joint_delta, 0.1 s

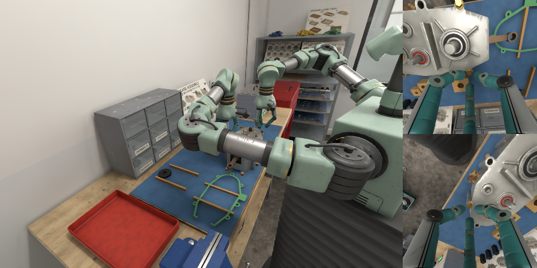R joints 119 21 -106 104 -93 95 -159, 445 -56 162, -1 0 -100, 89 46 0, 21, tips 0 -19 147, 16 10 147, -16 9 147. L joints 94 31 -73 100 -136 138 154, 487 139 160, 0 0 -100, -71 70 0, 20, tips 0 18 146, 16 -8 147, -15 -9 146. Torso joints 352. Base. Camera -47 655 567, 72 -51 -47, -60 -80 -6

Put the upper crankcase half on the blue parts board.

R513476518475512522799501t500501500i500500500m499500500 L548552477555572480295501t500500500i500500500m500500500 B500500500
